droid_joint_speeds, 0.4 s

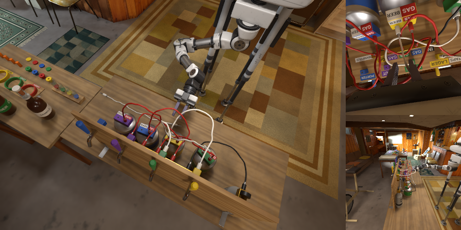R joints 82 67 -82 128 -151 60 -132, 804 -120 337, 92 -1 -39, 1 100 0, 28. Torso joints 665. Base. Camera 1186 5 1085, -44 -17 -88, -45 89 5

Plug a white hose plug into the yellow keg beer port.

[0.21, 0.15, 0.48, 0.32, 0.68, 0.40, 0.37, 0.74, 0.000, 0.000, 0.000, 0.000]
